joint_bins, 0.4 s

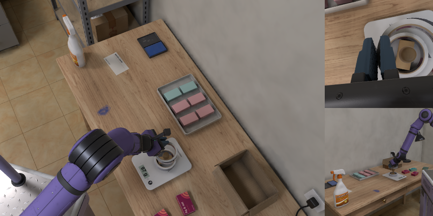R joints -54 52 15 108 -138 35 -31, 566 552 132, 53 51 -68, 69 -73 -1, 9. Camera 651 -5 1415, -9 48 -87, 96 27 5

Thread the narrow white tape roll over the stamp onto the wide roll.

130 140 130 124 119 135 133 0
